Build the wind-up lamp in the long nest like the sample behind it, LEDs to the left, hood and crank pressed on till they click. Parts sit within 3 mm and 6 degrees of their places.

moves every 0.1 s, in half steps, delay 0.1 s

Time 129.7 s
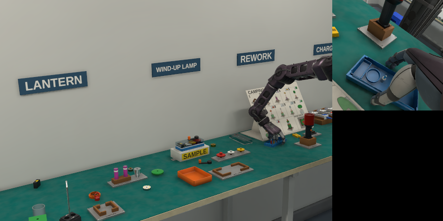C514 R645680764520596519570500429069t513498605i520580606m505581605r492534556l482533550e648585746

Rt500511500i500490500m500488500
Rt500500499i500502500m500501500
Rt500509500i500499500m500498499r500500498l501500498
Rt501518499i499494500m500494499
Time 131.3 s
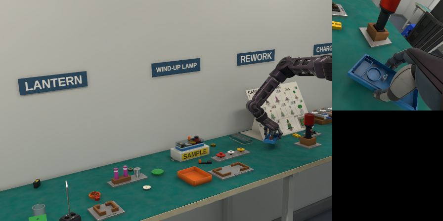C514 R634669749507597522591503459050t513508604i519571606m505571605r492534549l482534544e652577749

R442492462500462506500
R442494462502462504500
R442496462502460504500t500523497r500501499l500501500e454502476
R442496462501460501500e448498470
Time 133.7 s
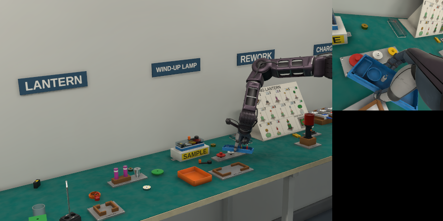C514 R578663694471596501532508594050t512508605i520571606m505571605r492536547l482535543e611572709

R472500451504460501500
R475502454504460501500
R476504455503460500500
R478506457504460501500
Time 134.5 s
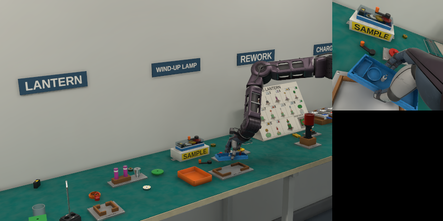C514 R568666675473596491475502597050t512508604i520571606m505571605r491536547l482535543e606574695

R495518470503462500500e503522506
R501520476503462500500e506526514
R502522483501470501500e507526513
R505528489500480500500e507532510
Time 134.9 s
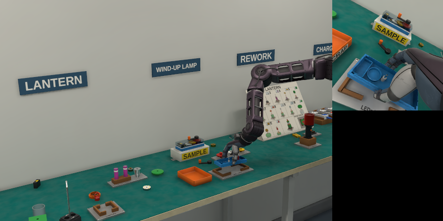C514 R567670670476596487451500587050t512508604i520571606m505571605r491536547l482535543e607579697

R503522494500490500500e506524506
R501512499
hold
hold
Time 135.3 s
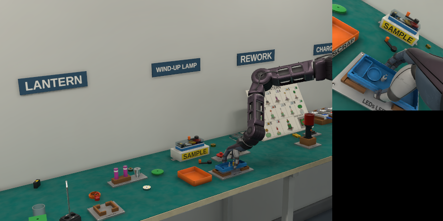C514 R567674670476596486447500585050t512508604i520571606m505571605r491536547l482535543e608583697

hold
hold
hold
R506498500
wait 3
R501498499
R500500500501500499500
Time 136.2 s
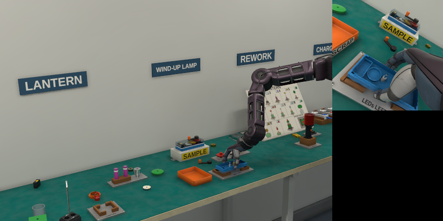C514 R568674670476596486447500585050t512508604i520571606m505571605r491536547l482535543e608582698

R500502500504500498500
R500504500
R501506499
R503508500
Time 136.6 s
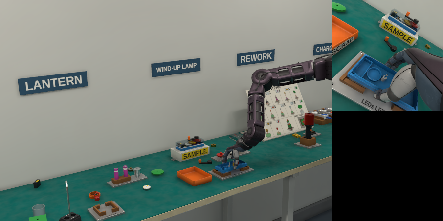C514 R567674670477597487447499585050t512508604i520571606m505571605r491536547l482535543e608583697

R503508500
R503508500
R503508497
R503508497
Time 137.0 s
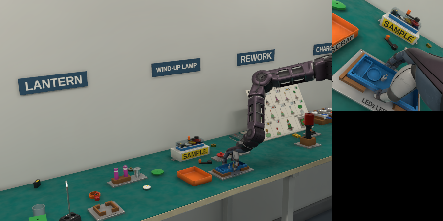C514 R567676670477597487447499585050t512508604i520571606m505571605r491536547l482535543e608584696

R501506499
hold
hold
hold
Rt501512499i500494500m500494499
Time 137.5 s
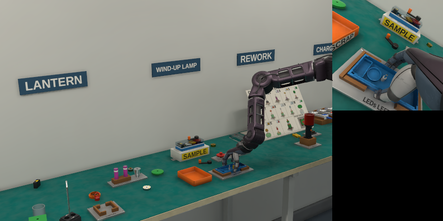C514 R567678670477597487447499585051t513508604i520571606m505571605r491536547l482535543e608585696

Rt501500500i500499500m500499500
Rt500498500i500502500m500502500
Rt500496500i500504500m500504500
Rt500492500i500509500m500508500r500500501l500500501
Rr500499504l500500503
Rt500496500i500503500m500503500r500499503l500499503
Rr500498505l501498505
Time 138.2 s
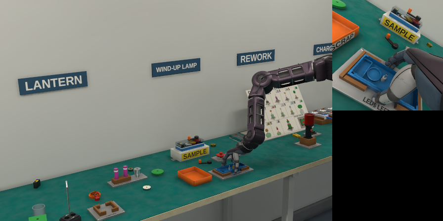C514 R567678670477597487447499585066t513500604i520580606m505579605r491536548l481535544e608585696

R503490500t500501500r500500503l501498503
R503474500500498500500r500501503
R501450501r500500502l500500501
R502424507499496501500l500500501
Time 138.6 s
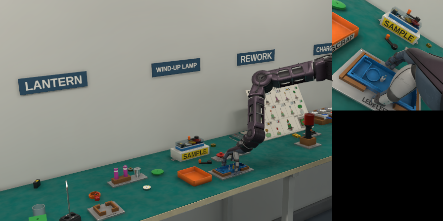C514 R567676670477597487447499585067t513500604i520579606m505579605r491535553l482533548e608584697

R498408520499494504500l500500501
R495402537499492504500r500500501
R493416560497492503500r500500501l501500501
R489434581496490504500e552466602
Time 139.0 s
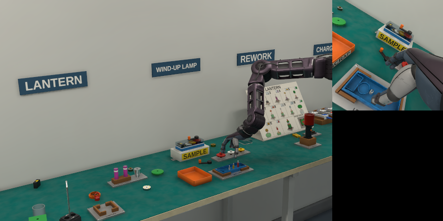C514 R567659674476596485444498583066t513500604i520579606m505579605r491534555l482533549e610572706

R487458595496490504500e567498610
R486476605496492504500
R485492609497492503500
R483502611497492503500
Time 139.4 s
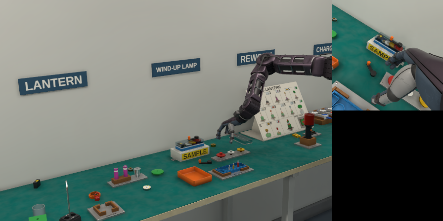C514 R564649693475595481439500579066t513500604i520579606m505579605r491534555l482533550e621568726

R484516601499492504500
R488530585499494504500
R493530557497496503500e536546526
R498516526499498501500
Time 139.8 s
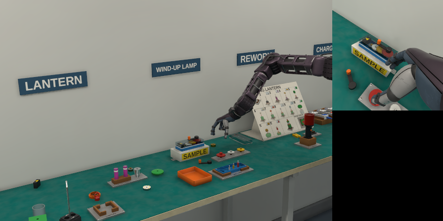C514 R560652713474594478434499575066t513500604i520579606m505579605r491534555l482533550e630570736

hold
hold
hold
hold
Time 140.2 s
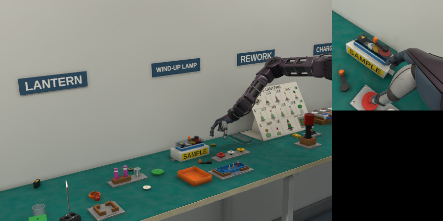C514 R559654716474594477434500575066t513500604i520579606m505579605r491534555l482533550e634575738

hold
hold
R500500497
hold
hold
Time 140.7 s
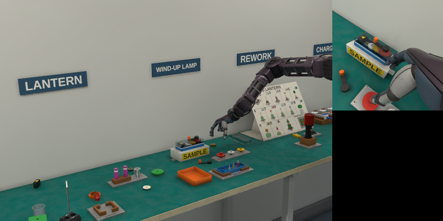C514 R559654716473594477434500575066t513500604i520579606m505579605r491534555l482533550e634575738

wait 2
B504501500
B511504500
B520507500
B528510499
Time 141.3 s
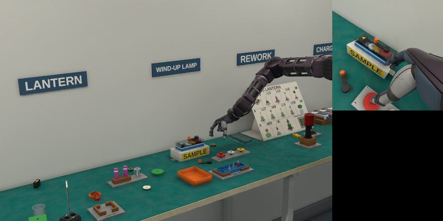C514 R558654716473593477434499575066t513500604i520579606m505579605r491534555l482533550e632575737

B536513499
B543516499
B550518499
B555520499
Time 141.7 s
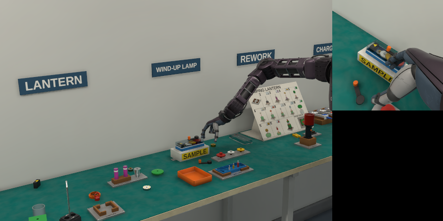C514 R543654706473594477434499575066t513500604i520579606m505579605r491534555l482533550e615575727

B560522499
B564523499
B568524499
B570524499
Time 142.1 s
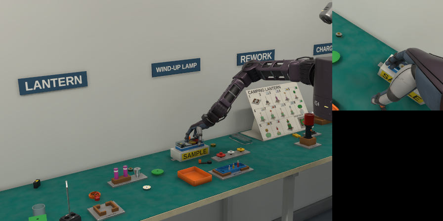C514 R524654694473594477434499575066t513500604i520579606m505579605r491534555l482533550e598575716

B569525499
B570525499
B569525498
B566523498
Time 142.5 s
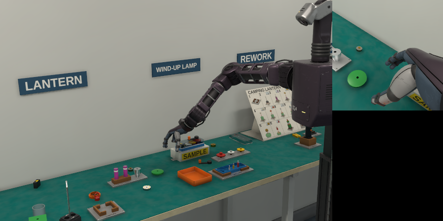C514 R495654677473594477434500575066t513500604i520579606m505579605r491534555l482533550e566575696

B563523499
B559521499
B555520499
B549517499
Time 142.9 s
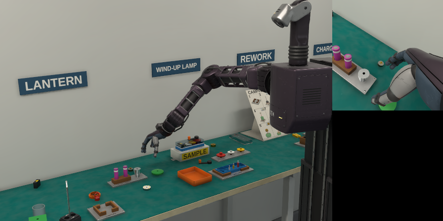C514 R474655665473594477435500576066t513500604i520579606m505579605r491534555l482533550e549575686

B542515500
B535513499
B527510499
B519507499
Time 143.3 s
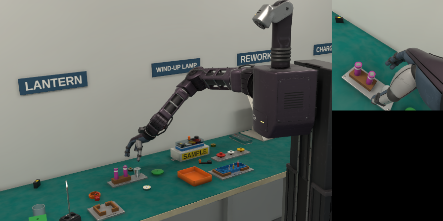C514 R458655655473594477435500576066t513500604i520579606m505579605r491534555l482533550e533575676

B511504500
hold
hold
hold
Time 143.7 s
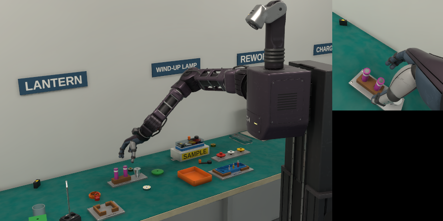C514 R453655652473594477435500576066t513500604i520579606m505579605r491534555l482533550e528575673

hold
hold
hold
Rt500499500i499501500m500496499
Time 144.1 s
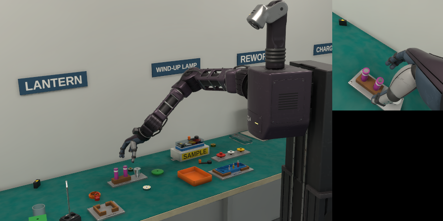C514 R454654652473594477435500576066t513500604i520579606m505579605r491534555l482533550e528575673

Rt500496500i497504500m499481494
Rt500493500i495508499m499463477
Rt500491499i494508498m500464463
Rm501477468
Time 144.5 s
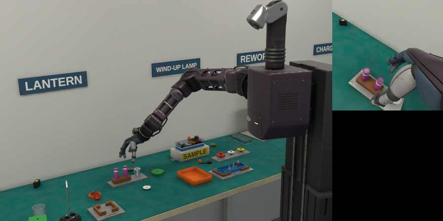C514 R454654652473594477435500576063t512496604i517584606m504559599r491534555l482533550e528575673

hold
Rm500498494
Rm500500495
R501496501t500504501i500496500
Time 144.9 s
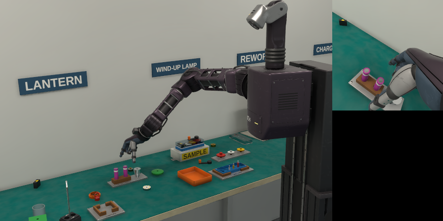C514 R454654652473594477435500576058t512490603i513586605m505536566r491534555l482533550e528575673

R505486521500498500500t500511501i500488500
R511476546499496501500t500514501
R519476579497496503500t500513500i500493499
R522488598497494503500t500511500i500492499
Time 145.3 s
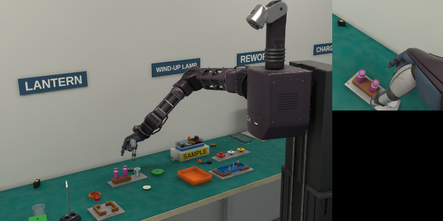C514 R454652656473594477434500575044t513499605i513575606m505537563r491534555l482533550e531574675

R525508607497492503500t500512500i500489500
R523530604496492504500t500505500i500494500m500500499
R518560583496492504500t500501500i500497500
R511582558499492504500t500502500i500498500e487552488
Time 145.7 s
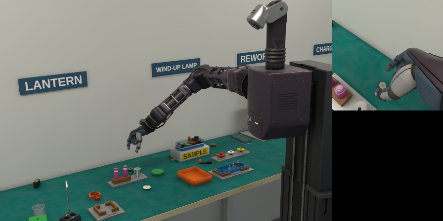C514 R458653677472592473430500572026t513512605i513565605m505537563r491534555l482533550e541574681

R505586530499494501500e483564481
R506576514499496501500t500504500e488564481
R503544503t500507499i500492499e494540486
Rt500502500i500499500e501522496
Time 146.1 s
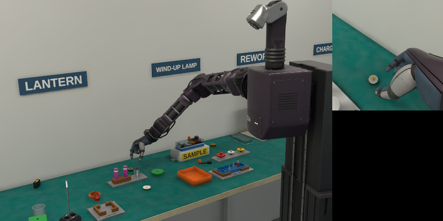C514 R460670685472591470427500568024t513514605i513564605m505537562r491534555l482533550e538584678

R501500499
Rm500500501
hold
R496500496
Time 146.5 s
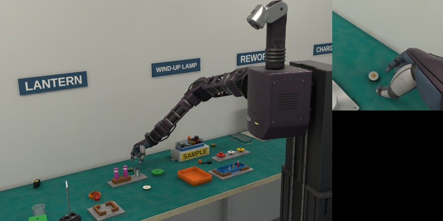C514 R460672686472591470427500568021t513516605i513562605m505537562r491534555l482533550e539587677

R486502492
R476504488
R471506487
R474512489
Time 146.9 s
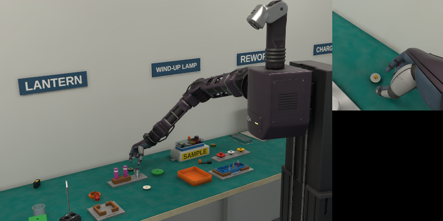C514 R457672685472591470427500568021t513516605i513563605m505537563r491534555l482533550e536588676

R481518491e484528479
R490524493
R497526497
R500520497
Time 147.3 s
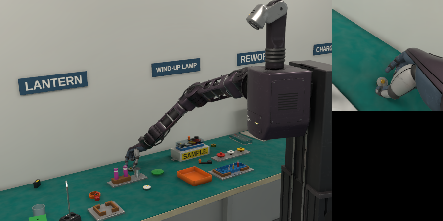C514 R453676683472591470427500568021t513516605i513563605m505537563r491534555l482533550e533592672

R503510497
hold
hold
R501498499
